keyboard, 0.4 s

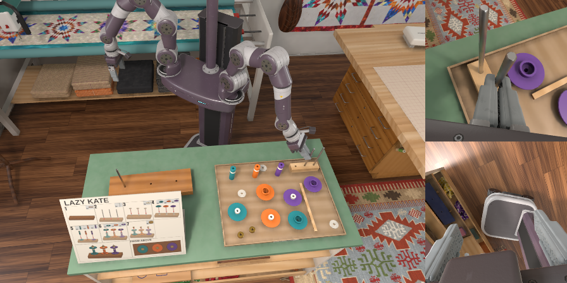R -480 990 1185, 0 100 0, 13 0 99, 94. L 466 1058 707, 62 71 -33, -46 -1 -89, 6. Base. Camera 2021, 2 80 59, 100 -2 0

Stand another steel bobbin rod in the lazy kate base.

L> a3 r35 s2 x6
